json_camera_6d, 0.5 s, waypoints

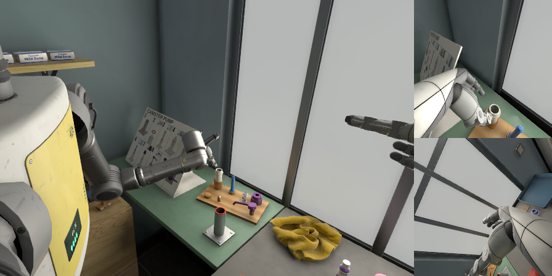R 276 -13 410, -29 -32 90, 87 31 39, 104, tips 9 -10 133, 25 112 135, 7 113 135, -11 113 131. L 25 103 1179, 50 68 53, 36 39 -85, 28, tips 14 -20 134, 16 -82 135, 7 -47 80, -11 -44 72. Base. Camera 1598, 4 -91 -41
{"right": {"position": [0.276, -0.013, 0.410], "rotation": [0.402, -0.896, -0.188, 0.868, 0.307, 0.390], "gripper": 0.104, "thumb": [0.009, -0.010, 0.133], "index": [0.025, 0.112, 0.135], "middle": [0.007, 0.113, 0.135], "ring": [-0.011, 0.113, 0.131]}, "left": {"position": [0.025, 0.103, 1.179], "rotation": [0.788, -0.614, 0.048, 0.358, 0.393, -0.847], "gripper": 0.028, "thumb": [0.014, -0.020, 0.134], "index": [0.016, -0.082, 0.135], "middle": [0.007, -0.047, 0.080], "ring": [-0.011, -0.044, 0.072]}, "base": [0.000, 0.000, 0.000]}

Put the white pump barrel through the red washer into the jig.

{"right": {"position": [0.275, -0.013, 0.409], "rotation": [0.401, -0.896, -0.188, 0.868, 0.307, 0.390], "gripper": 0.104, "thumb": [0.009, -0.010, 0.133], "index": [0.025, 0.112, 0.135], "middle": [0.007, 0.113, 0.135], "ring": [-0.011, 0.113, 0.131]}, "left": {"position": [0.050, 0.142, 1.209], "rotation": [0.784, -0.618, 0.054, 0.371, 0.398, -0.839], "gripper": 0.028, "thumb": [0.013, -0.020, 0.134], "index": [0.016, -0.081, 0.135], "middle": [0.006, -0.047, 0.080], "ring": [-0.011, -0.044, 0.071]}, "base": [0.000, 0.000, 0.000]}
